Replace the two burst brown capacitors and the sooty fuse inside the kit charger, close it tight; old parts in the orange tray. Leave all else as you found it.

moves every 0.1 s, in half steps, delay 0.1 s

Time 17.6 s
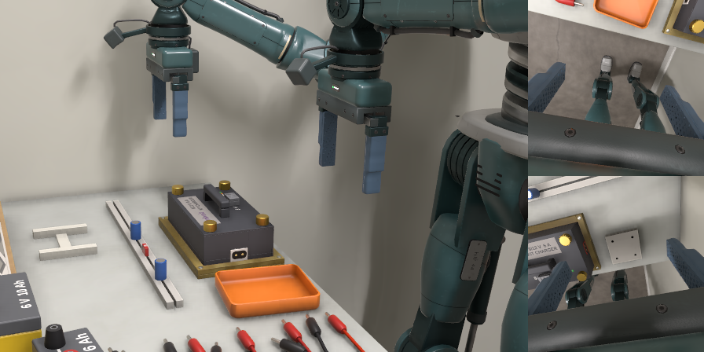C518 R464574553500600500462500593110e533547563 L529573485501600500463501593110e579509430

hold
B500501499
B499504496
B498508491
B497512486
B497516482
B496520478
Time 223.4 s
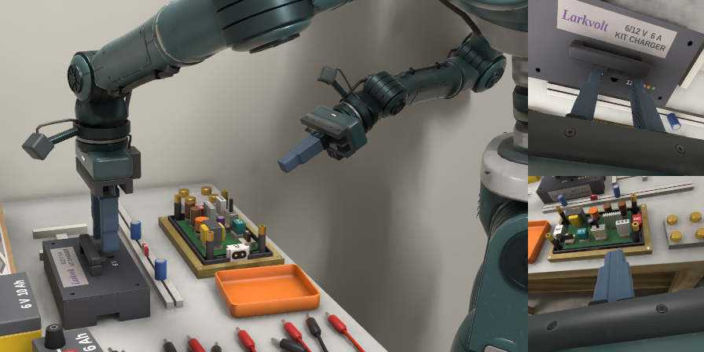C518 R510587543423547456450500587000e604556621 L451597481500600500458500591034e500513431

L500518500
L500512500
hold
L500500500
L500500500500500500485
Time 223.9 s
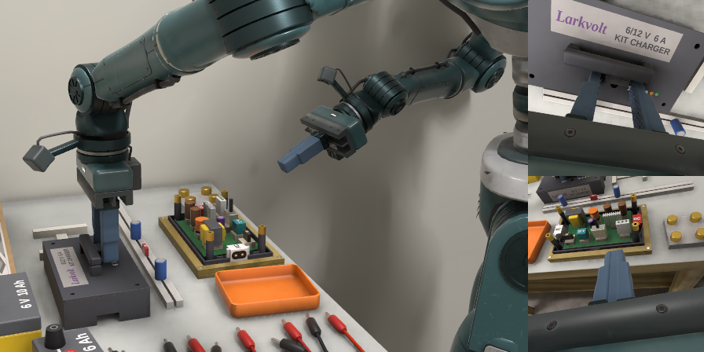C518 R510587543423547456450500587000e604556621 L451600481500600500459500591034e499514432

hold
hold
hold
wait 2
L510496503
L519494506
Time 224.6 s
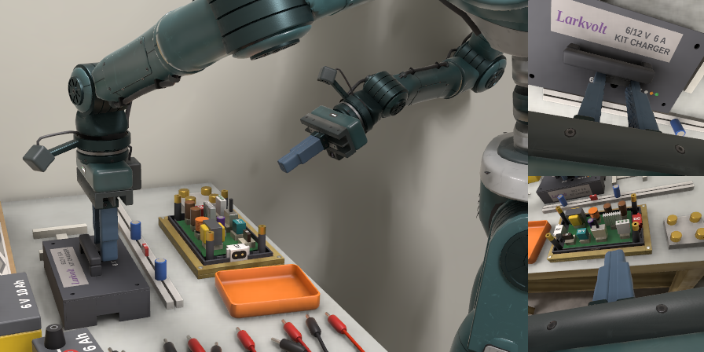C518 R510587543423547456450500587000e604556621 L452600481500600500459500591025e500514432

L521492500
L520494488500494500500
L519498471500460500500
L518500457501422498500
L519500450501404498500
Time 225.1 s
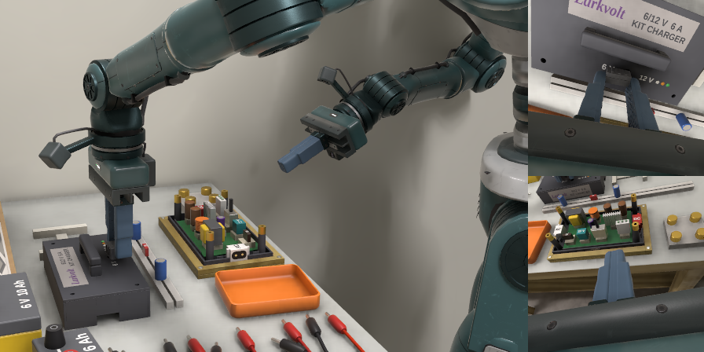C518 R510587543423547456450500587000e604556621 L457598478499600500442500581025e503513425

L517500449501402498500
L515502455501402498500
L513502463500400500500
L508504478500400500500e508492488
L503508490500408500500
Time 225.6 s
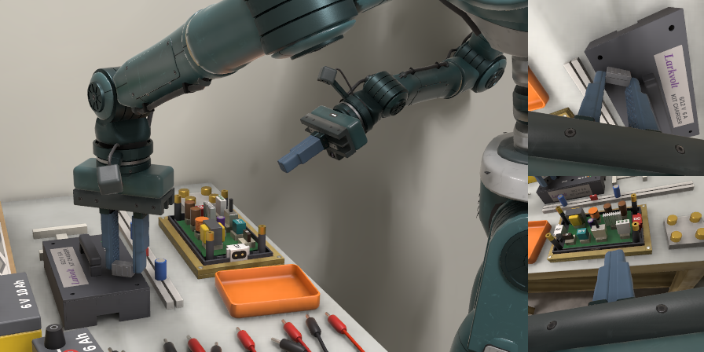C518 R510587543423547456450500587000e604557621 L461599466500600500400500505025e509511418

L501506498501440498500
hold
L500500500500496500500
hold
hold
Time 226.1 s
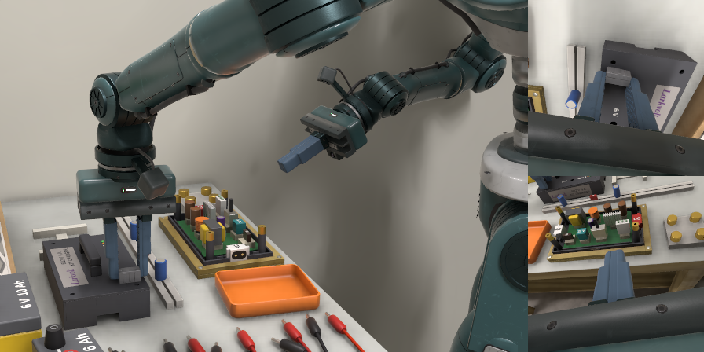C518 R510587543423547456450500587000e604557621 L461600466500600500405500470025e509511418

L500500500500500500510
hold
hold
hold
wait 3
L500500500504500501500
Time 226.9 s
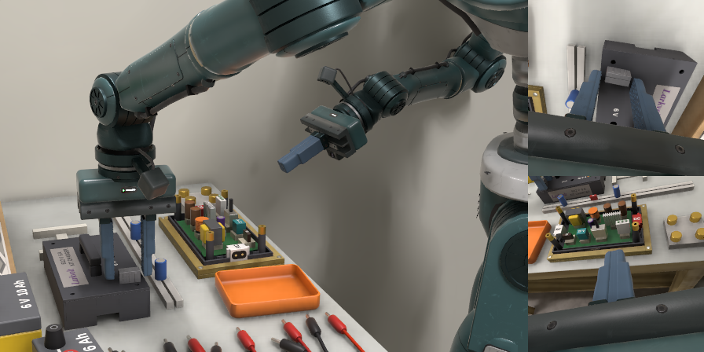C518 R510587543423547456450500587000e604557621 L461599466500600500405500470035e509511418

L501500498513500503500
L503498497522500505500
L504496495529500509500
L504494495535500511500
L505494494537500513500
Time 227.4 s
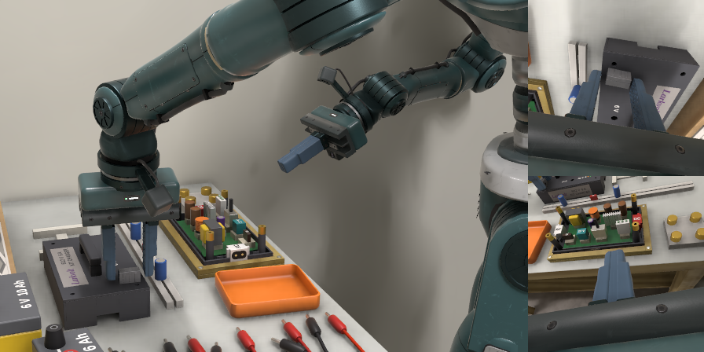C518 R510587543423547456450500587000e604557621 L462599465494598521405500470035e515509411

L504496493537500513500
L504498493536500510500
L502498494538500511500
L500498497538500511500
L500500497535500511500
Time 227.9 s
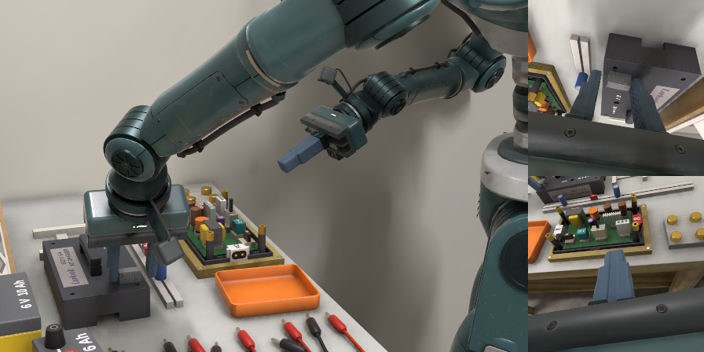C518 R510587543423547456450500587000e604557621 L463598463484584552405500470035e523507404

L500498497532500512500
L501498498525500508500
L500500500517500504500
L500500503510502503500
hold
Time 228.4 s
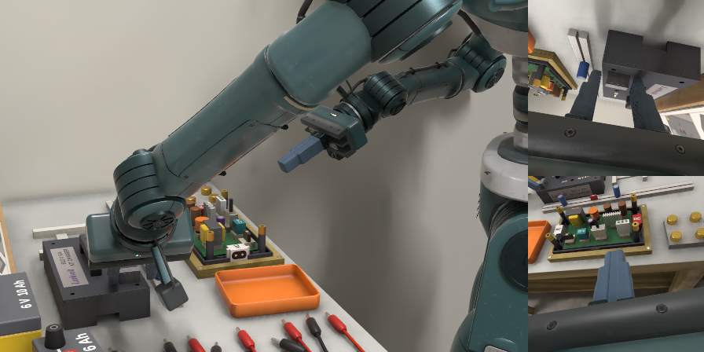C518 R510587543423547456450500587000e604557621 L463598463479571567405500470035e526510403

L499498502500500500500
hold
hold
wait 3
L499502502
L497504500500500500484
